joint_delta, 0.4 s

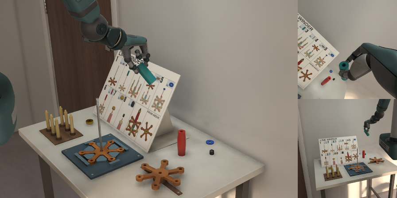R joints -23 22 131 -29 1, 541 223 1110, 29 13 -95, 87 36 32, 14, tips 15 25 124, 15 64 125, 7 45 62. Torso joints 786. Camera 184 -971 1538, 28 87 -40, 95 -31 -3

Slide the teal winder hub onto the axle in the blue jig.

R459475555476701486t500511497i502489497m500500500
